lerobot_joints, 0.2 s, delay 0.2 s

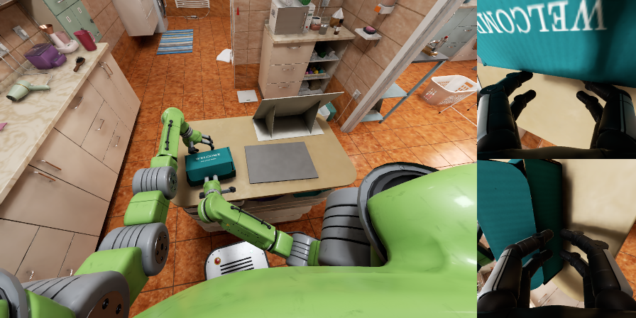R joints -52 -31 42 94 118 92 25, 432 24 919, 69 -1 -72, -72 1 -69, 8, tips 19 -12 147, 18 12 147, -18 12 146, -18 -14 148. L joints -7 33 33 24 54 -107 -49, 642 39 915, -1 -34 -94, 1 94 -34, 68, tips 19 40 146, 18 -44 146, -18 -42 147, -18 43 147. Torso joints 775. Base. Head -14 57. Camera 102 -16 1608, 53 -13 -84, -24 -97 0
{"right_j1.pos": -51.8, "right_j2.pos": -31.3, "right_j3.pos": 42.3, "right_j4.pos": 93.6, "right_j5.pos": 118.4, "right_j6.pos": 91.8, "right_j7.pos": 24.9, "right_grip.pos": 7, "right_thumb_x.pos": 18.5, "right_thumb_y.pos": -11.9, "right_thumb_z.pos": 146.7, "right_index_x.pos": 18.4, "right_index_y.pos": 12.3, "right_index_z.pos": 146.9, "right_middle_x.pos": -18.4, "right_middle_y.pos": 11.6, "right_middle_z.pos": 146.3, "right_ring_x.pos": -18.4, "right_ring_y.pos": -14.0, "right_ring_z.pos": 147.7, "left_j1.pos": -7.4, "left_j2.pos": 33.4, "left_j3.pos": 33.1, "left_j4.pos": 23.9, "left_j5.pos": 54.1, "left_j6.pos": -107.1, "left_j7.pos": -49.4, "left_grip.pos": 54, "left_thumb_x.pos": 18.8, "left_thumb_y.pos": 40.2, "left_thumb_z.pos": 146.3, "left_index_x.pos": 18.4, "left_index_y.pos": -44.3, "left_index_z.pos": 146.3, "left_middle_x.pos": -18.4, "left_middle_y.pos": -42.5, "left_middle_z.pos": 146.6, "left_ring_x.pos": -18.4, "left_ring_y.pos": 42.7, "left_ring_z.pos": 146.7, "t1.pos": 774.9, "forward.pos": 0.0, "left.pos": 0.0, "turn_left.pos": 0.0, "pan.pos": -14.0, "tilt.pos": 56.9}

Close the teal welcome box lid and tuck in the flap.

{"right_j1.pos": -48.7, "right_j2.pos": -29.1, "right_j3.pos": 44.6, "right_j4.pos": 92.8, "right_j5.pos": 119.3, "right_j6.pos": 93.7, "right_j7.pos": 19.7, "right_grip.pos": 6, "right_thumb_x.pos": 18.5, "right_thumb_y.pos": -12.2, "right_thumb_z.pos": 147.1, "right_index_x.pos": 18.4, "right_index_y.pos": 12.3, "right_index_z.pos": 146.0, "right_middle_x.pos": -18.4, "right_middle_y.pos": 11.9, "right_middle_z.pos": 145.9, "right_ring_x.pos": -18.4, "right_ring_y.pos": -21.9, "right_ring_z.pos": 149.2, "left_j1.pos": -7.4, "left_j2.pos": 32.7, "left_j3.pos": 33.4, "left_j4.pos": 24.4, "left_j5.pos": 54.0, "left_j6.pos": -106.9, "left_j7.pos": -49.7, "left_grip.pos": 55, "left_thumb_x.pos": 18.6, "left_thumb_y.pos": 44.0, "left_thumb_z.pos": 147.4, "left_index_x.pos": 18.4, "left_index_y.pos": -42.3, "left_index_z.pos": 147.3, "left_middle_x.pos": -18.4, "left_middle_y.pos": -42.8, "left_middle_z.pos": 146.6, "left_ring_x.pos": -18.4, "left_ring_y.pos": 43.0, "left_ring_z.pos": 146.7, "t1.pos": 774.9, "forward.pos": -0.1, "left.pos": 0.0, "turn_left.pos": 0.0, "pan.pos": -14.0, "tilt.pos": 56.9}
